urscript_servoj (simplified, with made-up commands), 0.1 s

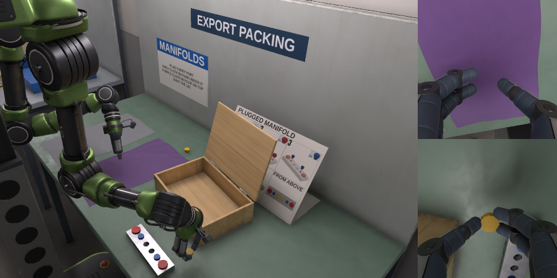R joints 74 -14 118 40 -96 105, 230 -487 68, 1 1 -100, -99 -14 -1, 15, tips 0 -16 145, 12 16 146, -12 18 146. L joints -22 -18 128 41 -104 105, 295 58 106, 0 0 -100, -34 -94 0, 25, tips 0 22 146, 12 -20 146, -12 -21 146. Torso joints 693. Base. Camera -158 -1000 871, 56 63 -54, 75 -66 1
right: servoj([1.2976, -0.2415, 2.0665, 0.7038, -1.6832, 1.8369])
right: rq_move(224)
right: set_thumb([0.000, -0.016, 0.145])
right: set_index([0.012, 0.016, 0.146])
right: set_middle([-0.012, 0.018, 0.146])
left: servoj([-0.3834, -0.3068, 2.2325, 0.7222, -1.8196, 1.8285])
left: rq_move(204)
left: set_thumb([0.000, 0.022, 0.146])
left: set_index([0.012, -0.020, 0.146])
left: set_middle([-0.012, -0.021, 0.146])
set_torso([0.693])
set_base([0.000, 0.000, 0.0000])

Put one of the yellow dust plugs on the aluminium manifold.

right: servoj([1.3969, -0.4236, 2.2159, 0.7035, -1.7063, 1.7570])
right: rq_move(254)
right: set_thumb([0.000, -0.004, 0.141])
right: set_index([0.012, 0.007, 0.143])
right: set_middle([-0.012, 0.007, 0.143])
left: set_thumb([0.000, 0.021, 0.146])
set_base([0.000, 0.000, 0.0002])
